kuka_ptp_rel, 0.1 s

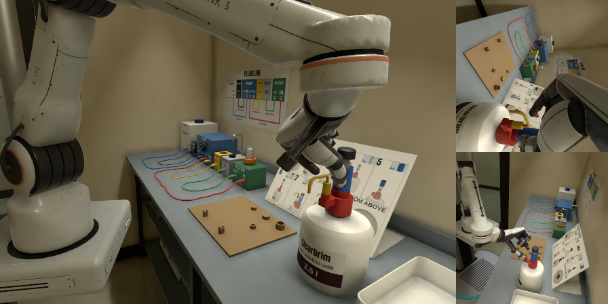R joints 33 20 94 -93 -101 41, 633 -119 1022, 65 23 -73, -28 96 5, 26, tips 21 33 176, 21 99 178, 9 62 101, -14 58 92, -30 55 83. Torso joints 444. Base. Camera 353 -560 1182, 17 96 -24, 99 -17 2

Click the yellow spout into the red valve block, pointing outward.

PTP_REL {A1 0.13, A2 -0.48, A3 -0.33, A4 0.24, A5 -0.76, A6 0.95}
GRIP(26.1)
SET_middle({middle_x 0.0, middle_y -0.2, middle_z 1.5})
SET_ring({ring_x 0.0, ring_y -0.5, ring_z 1.0})
